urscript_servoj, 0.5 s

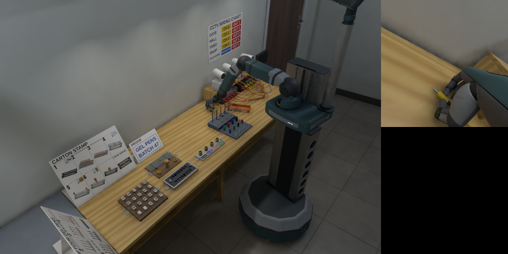R joints 86 75 77 -10 13, 130 -654 -4, 14 -2 -99, -11 -99 1, 1, tips 18 34 106, 19 57 108, 7 43 68. Torso joints 740. Base. Camera 1312 837 1243, -45 -67 -59, -81 59 -6
servoj([1.4984, 1.3107, 1.3440, -0.1783, 0.2305])
rq_move(252)
set_thumb([0.018, 0.034, 0.106])
set_index([0.019, 0.057, 0.108])
set_middle([0.007, 0.043, 0.068])
set_torso([0.740])
set_base([0.000, 0.000, 0.0000])

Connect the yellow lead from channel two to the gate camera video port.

servoj([1.5010, 1.2657, 1.3847, -0.1729, 0.2355])
rq_move(255)
set_thumb([0.019, 0.049, 0.098])
set_index([0.021, 0.043, 0.099])
set_middle([0.007, 0.045, 0.063])
set_base([0.000, 0.000, -0.0004])
